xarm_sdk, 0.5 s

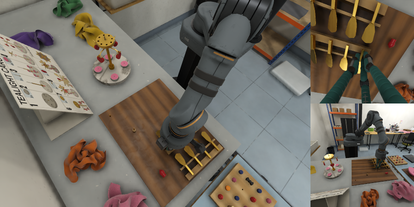R 529 263 42, 2 0 -100, 55 84 1, 15. Base. Camera 708 309 700, -35 -29 -89, -75 66 8
arm.set_servo_cartesian([528.8, 263.2, 41.8, 179.4, 1.1, 146.7])
arm.set_gripper_position(97)
base.move(0.0, 0.0, 0.0)

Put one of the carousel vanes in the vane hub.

arm.set_servo_cartesian([529.0, 261.2, 60.7, 179.5, 1.0, 146.3])
arm.set_gripper_position(56)
base.move(0.0, -0.1, 0.0)
